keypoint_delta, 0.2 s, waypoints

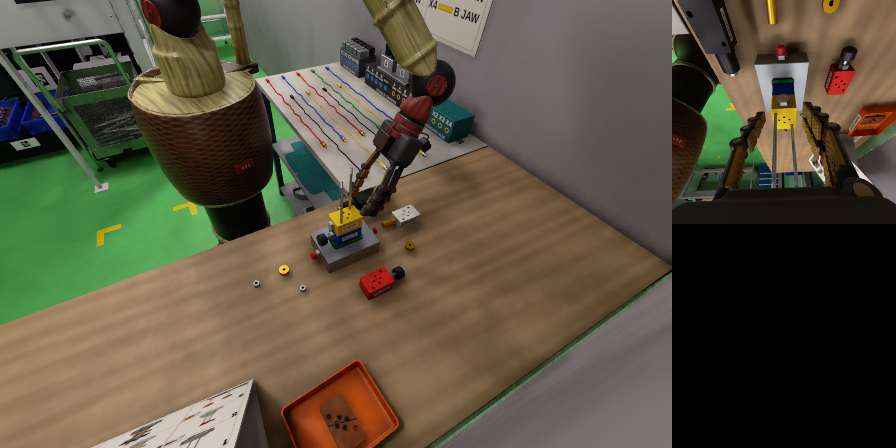R 62 489 519, -44 87 -24, 47 -1 -88, 61. Base. Camera 650, 0 74 67, 100 0 0

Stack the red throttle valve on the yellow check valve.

R523486498500499500500499500
